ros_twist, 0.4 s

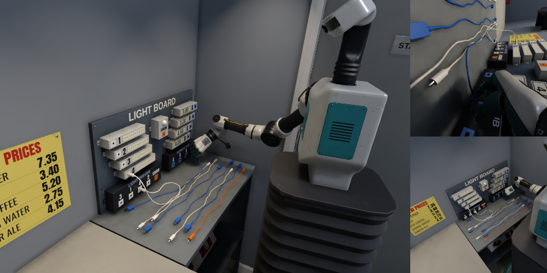R 571 -409 45, 68 -7 -73, 9 100 -2, 4, tips 16 33 124, 16 59 126, 7 45 63, -10 43 55, -22 42 51. Base. Camera 155 849 701, 25 -89 -38, -95 -29 6

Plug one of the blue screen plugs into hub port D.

twist: {linear: {x: 0.020, y: -0.003, z: 0.002}, angular: {x: 0.00, y: 0.00, z: 0.00}}
gripper: {position: 0.000}
thumb: {thumb_x: -0.004, thumb_y: 0.001, thumb_z: 0.000}
index: {index_x: 0.000, index_y: 0.000, index_z: 0.000}
middle: {middle_x: 0.000, middle_y: 0.000, middle_z: 0.000}
ring: {ring_x: 0.000, ring_y: 0.000, ring_z: 0.000}
little: {little_x: 0.000, little_y: 0.000, little_z: 0.000}
cmd_vel: {linear: {x: 0.000, y: 0.000}, angular: {z: 0.000}}
